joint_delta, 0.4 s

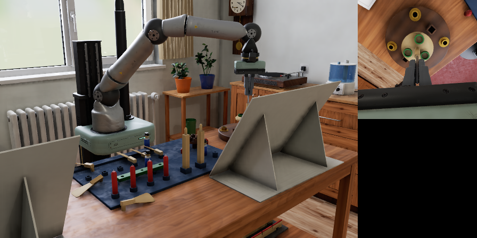R joints -20 39 26 61 -16 82 83, 559 348 185, 0 1 -100, -64 -77 -1, 5. Torso joints 436. Base. Camera 1387 -678 431, -75 61 -26, 63 77 -1

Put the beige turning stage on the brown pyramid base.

R501501499510500490501495 B500500500
